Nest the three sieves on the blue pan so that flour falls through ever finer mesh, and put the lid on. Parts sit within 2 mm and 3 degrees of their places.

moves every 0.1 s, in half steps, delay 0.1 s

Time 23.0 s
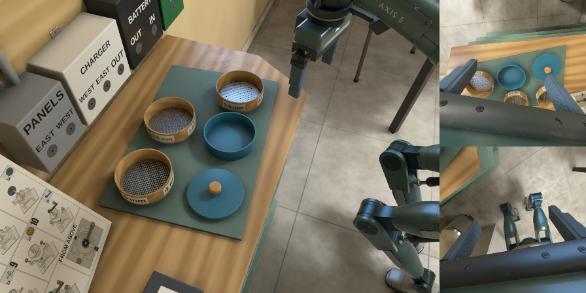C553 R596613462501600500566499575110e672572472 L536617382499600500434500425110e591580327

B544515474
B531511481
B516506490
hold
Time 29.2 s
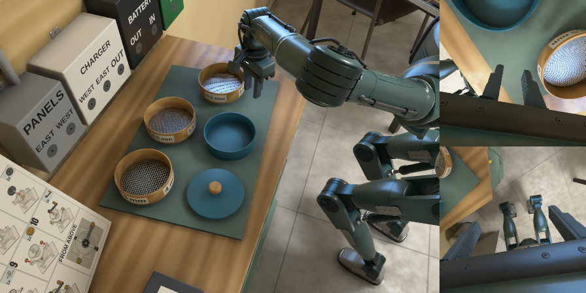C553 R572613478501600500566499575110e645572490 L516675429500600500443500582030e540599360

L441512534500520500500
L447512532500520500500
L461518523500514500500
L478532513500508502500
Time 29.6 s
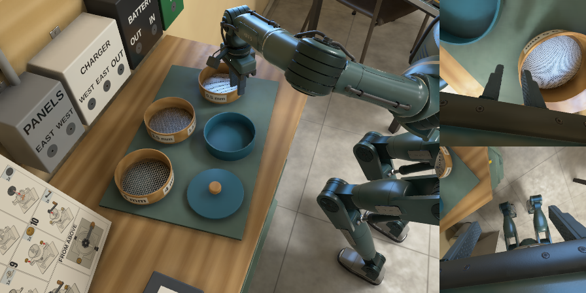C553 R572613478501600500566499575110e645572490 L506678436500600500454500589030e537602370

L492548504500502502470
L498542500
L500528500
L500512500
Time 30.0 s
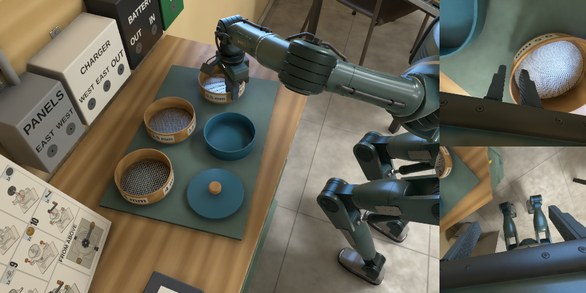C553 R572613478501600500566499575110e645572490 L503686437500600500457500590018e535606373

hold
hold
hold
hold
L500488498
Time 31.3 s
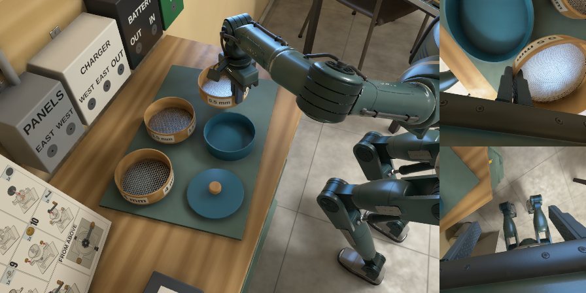C553 R572613478501600500566499575110e645572490 L507672418500600500445500583004e540602354

L517484407500480500500
L517490409498480500500
L517500415498482500500
L514512433500486500500
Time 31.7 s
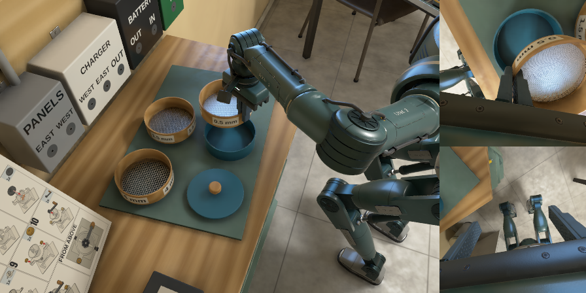C553 R572613478501600500566499575110e645572490 L510669398499600500434499575004e547610334

L508520452500490498500
L505522472
L502518488
L500510498
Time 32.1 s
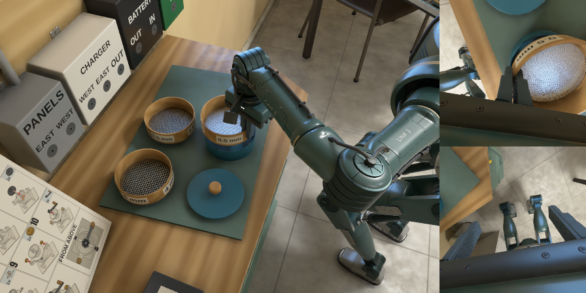C553 R572613478501600500566499575110e645572490 L512673389500600500429500571004e550622325

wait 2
L500500500
hold
L504504500
L506506500
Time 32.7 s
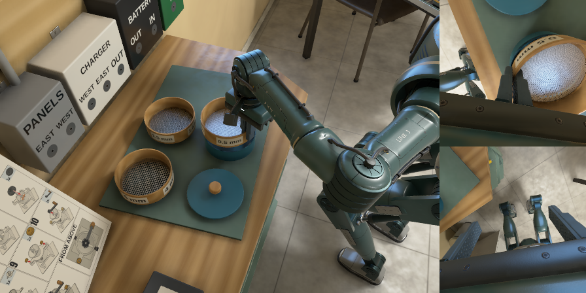C553 R572613478501600500566499575110e645572490 L512674389500600500429500571004e550623325

L506508500
L502510500
L500512500
L500512500
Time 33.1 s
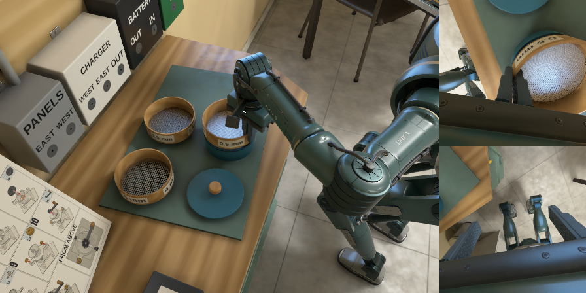C553 R572613478501600500566499575110e645572490 L512676389500600500429500571004e550625324

L500510500
L500510500
L500510500
L500510500
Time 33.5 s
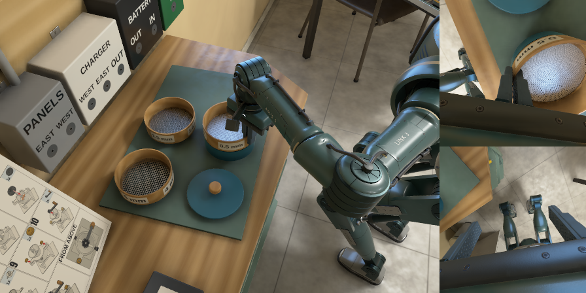C553 R572613478501600500566499575110e645572490 L513678389500600500429500571004e550625324

L500510500
L500512500500500498514
L500500500500500500500
hold
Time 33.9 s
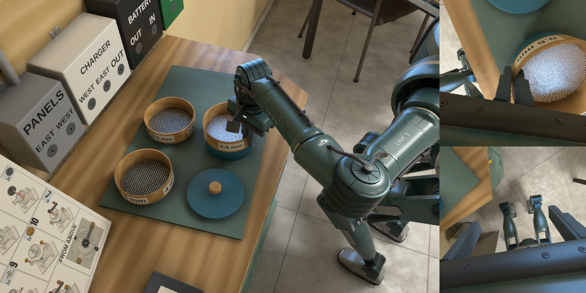C553 R572613478501600500566499575110e645572490 L513680389500600500429500571012e550626324

hold
L500500500
hold
hold
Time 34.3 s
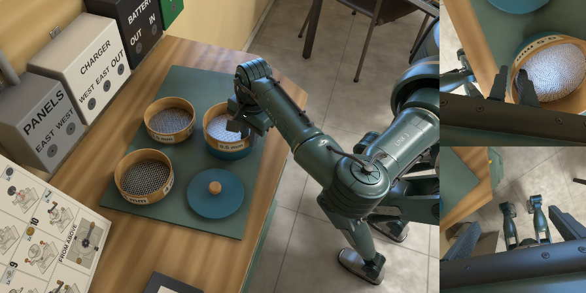C553 R572613478501600500566499575110e645572490 L512679389499600500429499571018e550626324

L500482500500500500512
L498464500
L488448504
L474442507
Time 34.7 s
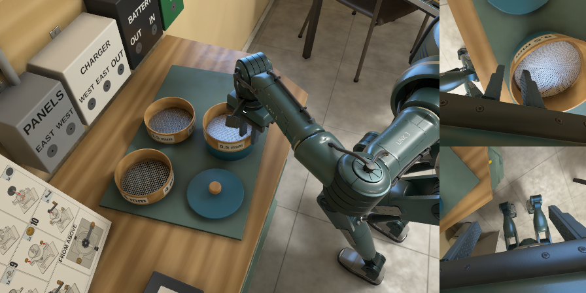C553 R572613478501600500566499575110e645572490 L512674389499600500429499571030e550625324

L445456516
L419480525
L405500529
L403510530
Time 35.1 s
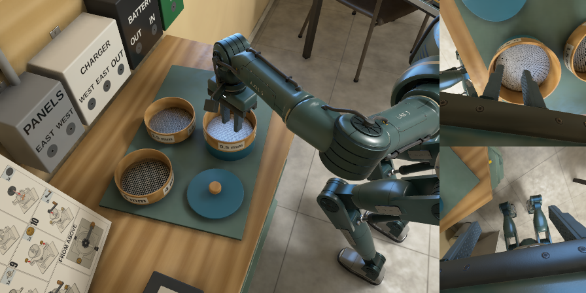C553 R572613478501600500566499575110e645572490 L499667393500600500429500571030e548611332

L403516530
L405520527
L417522523
L433522518
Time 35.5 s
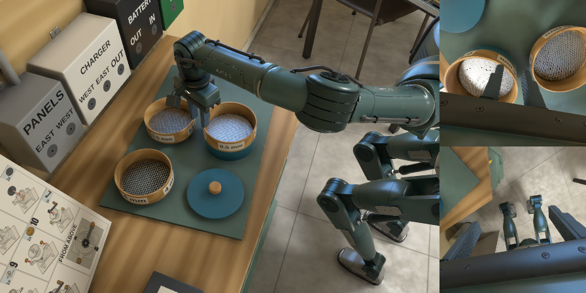C553 R572613478501600500566499575110e645572490 L479670400500600500429500571030e539605351

L452518514
L468516509
L484510503
hold
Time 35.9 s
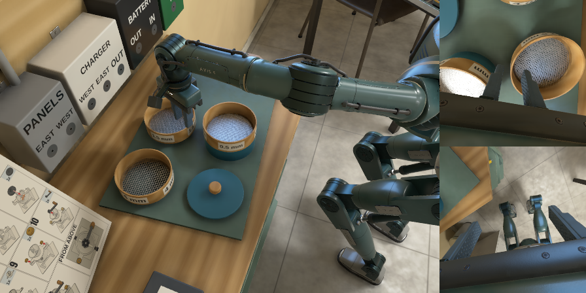C553 R572613478501600500566499575110e645572490 L470674403500600500429500571030e535609363

hold
hold
L504518502
L508538504
L508552504
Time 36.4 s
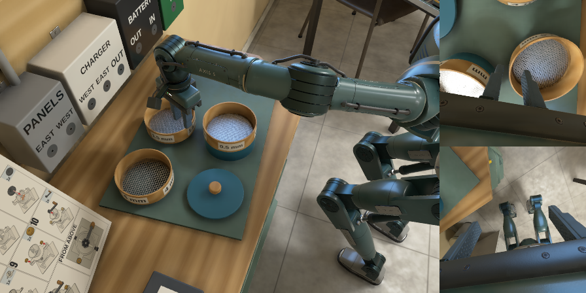C553 R572613478501600500566499575110e645572490 L470675403499600500429499571030e534610363

L502554502500498500470
L500542500
L500526500
L500512500
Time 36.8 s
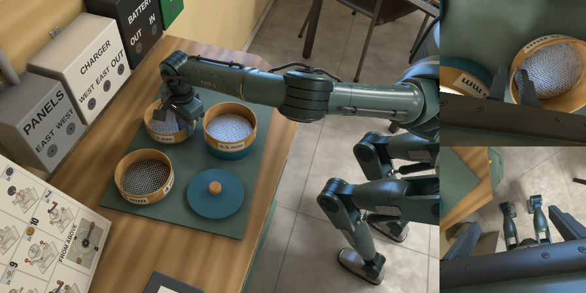C553 R572613478501600500566499575110e645572490 L471686403499600500429500570015e533613363

hold
hold
L500488500
L502470500
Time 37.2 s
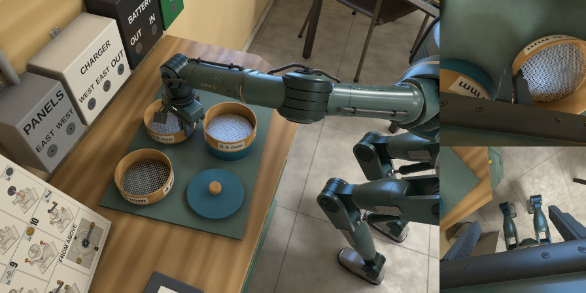C553 R572613478501600500566499575110e645572490 L471687403499600500429500570004e533614363

L504442500
L510424498
L526414491
L543412484
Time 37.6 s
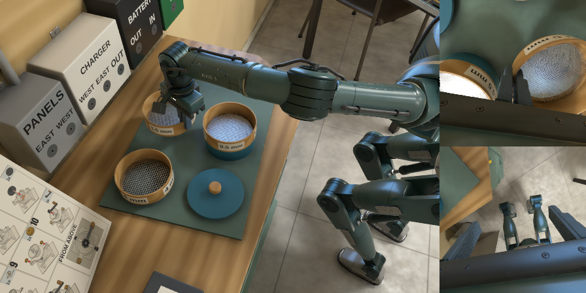C553 R572613478501600500566499575110e645572490 L472676403499600500429500570004e535609362

L565422478
L579440473
L591462471
L597480468
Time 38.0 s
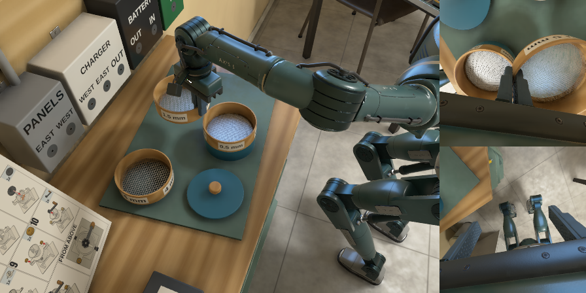C553 R572613478501600500566499575110e645572490 L485660398499600500429499570004e542603348

L597498468
L591510471500502498500
L575520475
L555526482500500498500
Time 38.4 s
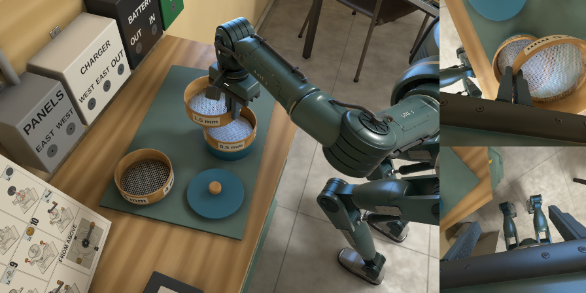C553 R572613478501600500566499575110e645572490 L505658392499600500429499571004e549610331

L532526491
L514522497
L504512500
hold
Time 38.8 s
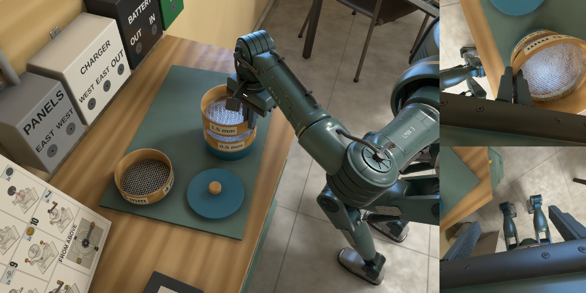C553 R572613478501600500566499575110e645572490 L513663389500600500429500570004e551619325

hold
L500500500
L500504500
L500506500
L498510500
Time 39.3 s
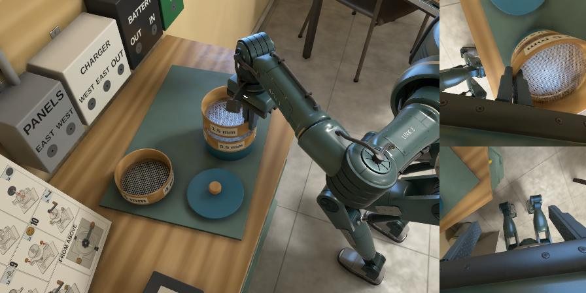C553 R572613478501600500566499575110e645572490 L513664389500600500429500570004e551619325

L498510500
L500512500
L500512500
L500512500
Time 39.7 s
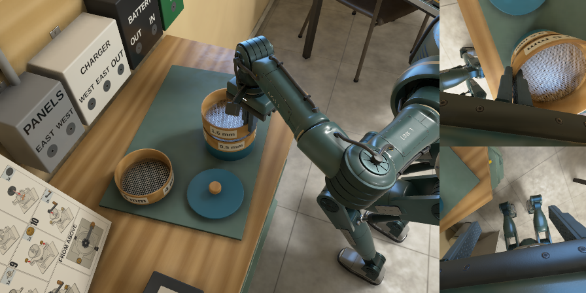C553 R572613478501600500566499575110e645572490 L512666389500600500429500570004e551620325

L500510500
L500510500
L500508500
L500510500
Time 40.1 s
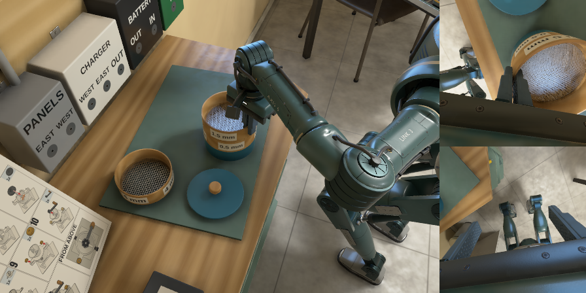C553 R572613478501600500566499575110e645572490 L512668389500600500429500570004e551621324

L500514500500500500514
L500500500
hold
hold
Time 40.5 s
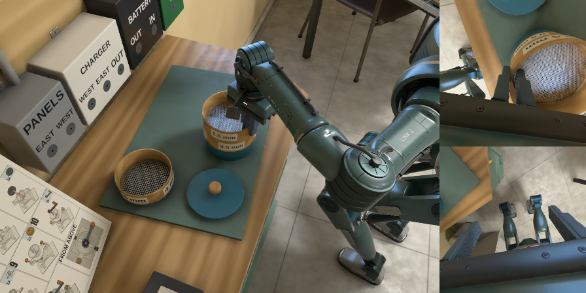C553 R572613478501600500566499575110e645572490 L512668389499600500429500570015e551621324

L500500500
hold
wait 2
L502500498500500500482
hold
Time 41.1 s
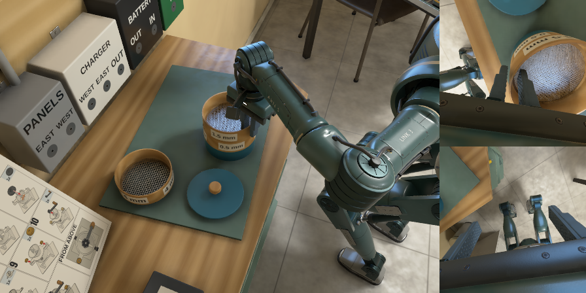C553 R572613478501600500566499575110e645572490 L512669389499600500429500570018e551621324

hold
hold
hold
hold
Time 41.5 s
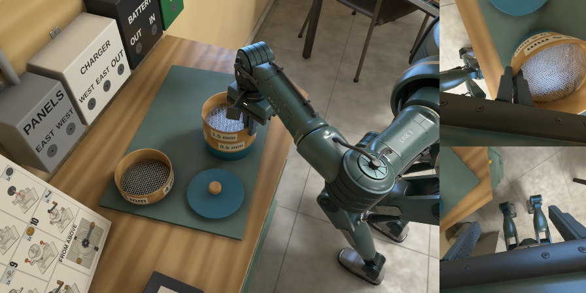C553 R572613478501600500566499575110e645572490 L513669389499600500429499570004e551622324

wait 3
L500500502
L498500502
hold
L500500500500500500514
hold
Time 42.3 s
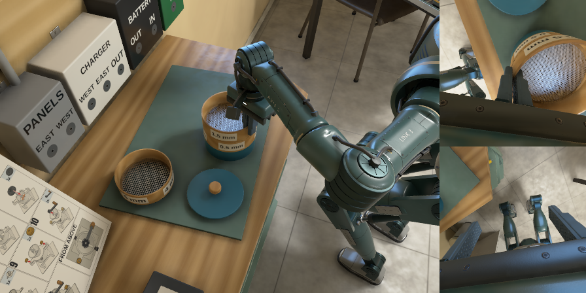C553 R572613478501600500566499575110e645572490 L512669389499600500429500570004e551621324

hold
hold
hold
hold
L500482500500500500512
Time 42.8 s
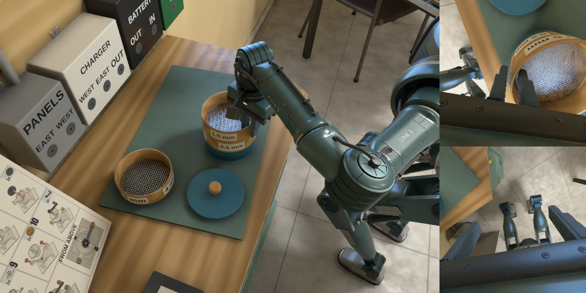C553 R572613478501600500566499575110e645572490 L512669389499600500429500570018e551622324

L498462498
L490442494500496500500
L476438489500490500500
L447456476500478500500
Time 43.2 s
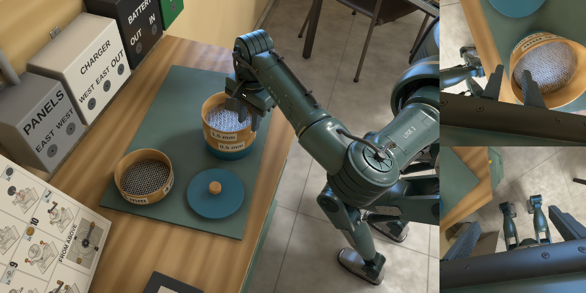C553 R572613478501600500566499575110e645572490 L511660388499600500428499569030e551618325

L423486463500468498500
L410512457500464498500
L406524457500462500500
L408534457500462502500
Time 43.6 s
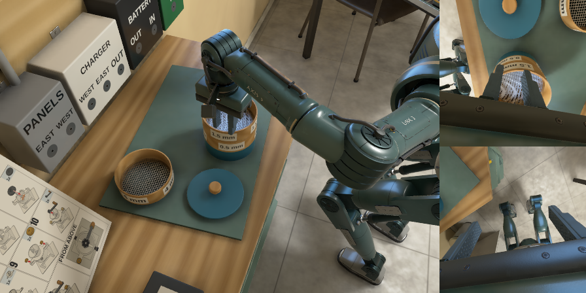C553 R572613478501600500566499575110e645572490 L495657381500600500414500551030e550612329

L408540457500462502500
L408544457500464500500
L410546459500466500500
L425542465498470502500
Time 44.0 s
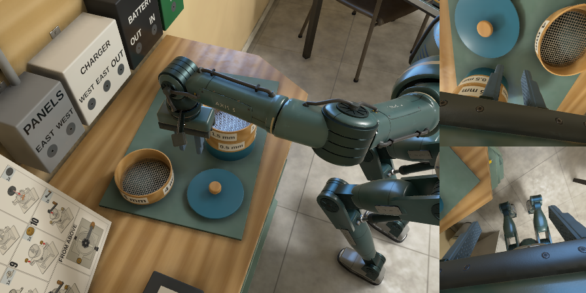C553 R572613478501600500566499575110e645572490 L475666372501600501403500526030e544609338

L439538472498474502500
L457530482500482502500
L472524487500490502500
L484512493500494502500
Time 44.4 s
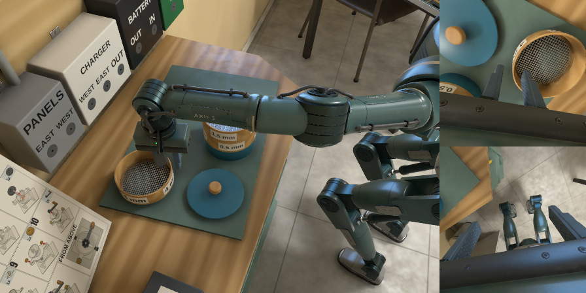C553 R572613478501600500566499575110e645572490 L464673367500600500400500510030e538612349

hold
hold
hold
L506518502
L510538504
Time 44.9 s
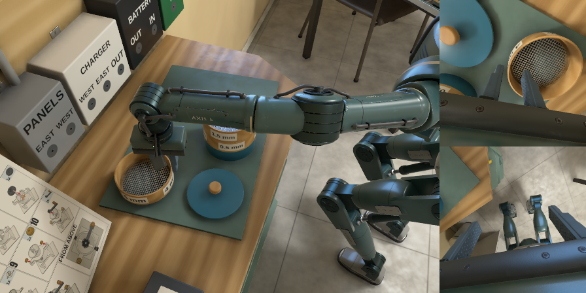C553 R572613478501600500566499575110e645572490 L462674366499600500400499508030e536614351

L506550504
L502552502500500500470
L500542500
L500526500
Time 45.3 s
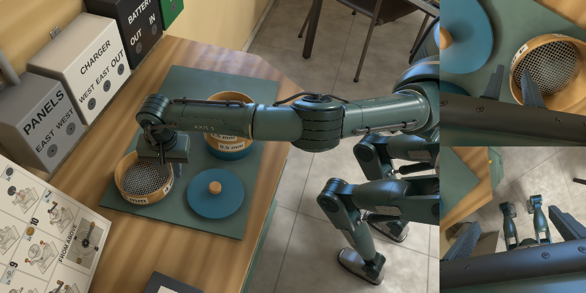C553 R572613478501600500566499575110e645572490 L464683367499600500400499508025e536616349

L500510502
hold
L500502500
hold
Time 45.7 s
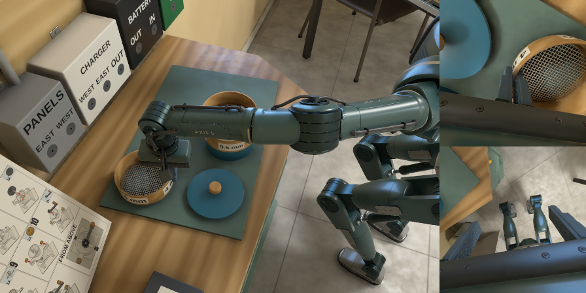C553 R572613478501600500566499575110e645572490 L464687367499600500400499508004e536618349

L500500500
L500486500500500498500
L502468500500502498500
L506442504500504500500
L516426507500506502500
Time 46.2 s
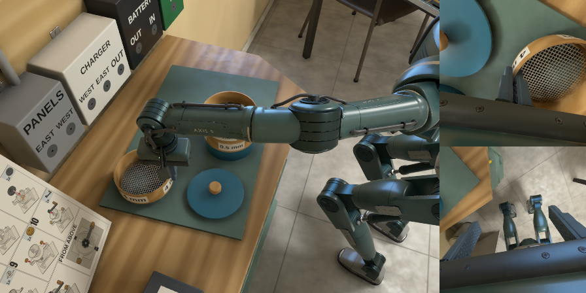C553 R572613478501600500566499575110e645572490 L464684367500600500400500509003e536617349

L532414513500512500500
L547412520500520500500
L561416528500526500500
L573428533500530500500
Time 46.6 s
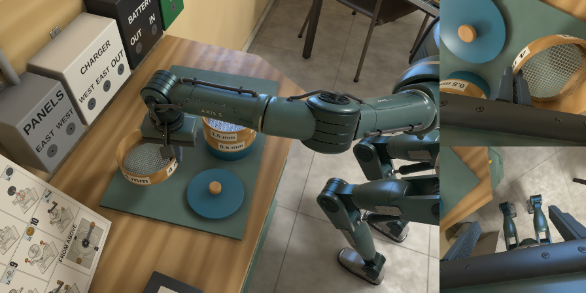C553 R572613478501600500566499575110e645572490 L470666370499600500402499518003e541610343

L581440537500534498500
L585450539500536498500
L588460541500536500500
L592470543500538500500
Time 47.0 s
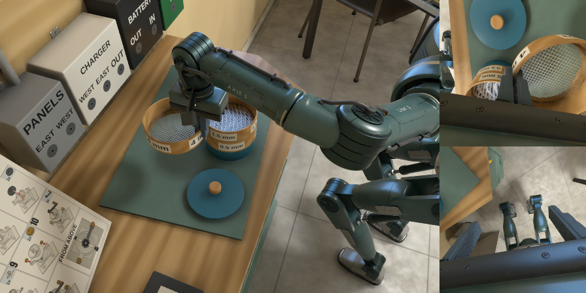C553 R572613478501600500566499575110e645572490 L487653377500600500408500540003e548607334

L590482541500536498500
L581494539500534498500
L567508532500528498500
L553518524500522500500
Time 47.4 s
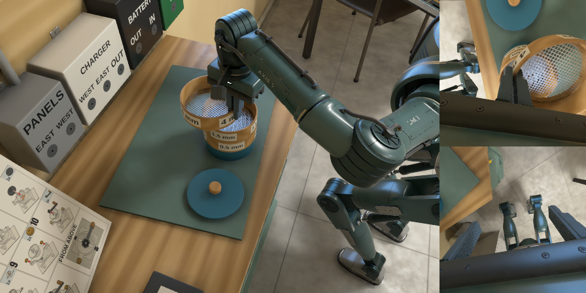C553 R572613478501600500566499575110e645572490 L505649385499600500422500562003e551610328

L531522515502512500500
L512520508502506498500
L502514502
L500504500500500500500
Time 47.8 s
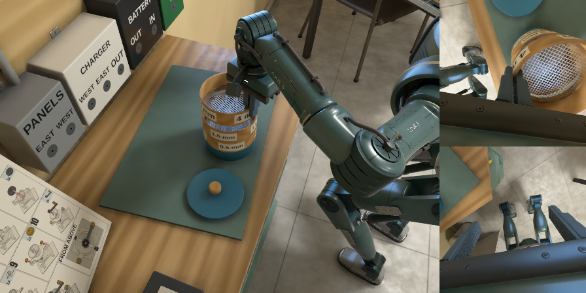C553 R572613478501600500566499575110e645572490 L512653389500600500429500570003e552613326

hold
hold
L498500500
L498504502
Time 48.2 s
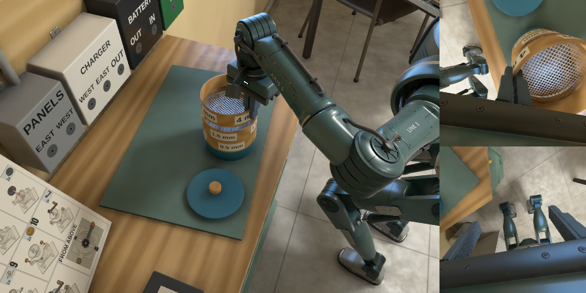C553 R572613478501600500566499575110e645572490 L513653389500600500429500570003e552614326

L498508502
L500510502
L500510500
L500512500
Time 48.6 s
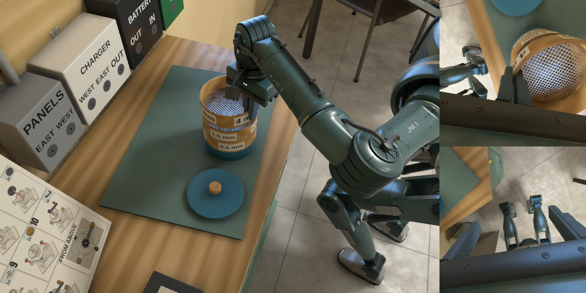C553 R572613478501600500566499575110e645572490 L512655389500600500429500570003e551614326

L500512500
L500512500
L500510500
L500510500
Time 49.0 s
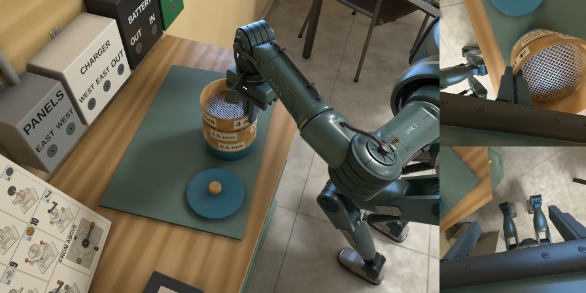C553 R572613478501600500566499575110e645572490 L512657389500600500429500571003e551615326

L500510500
L500510500
L500512500498500500514
L500500500500500500500
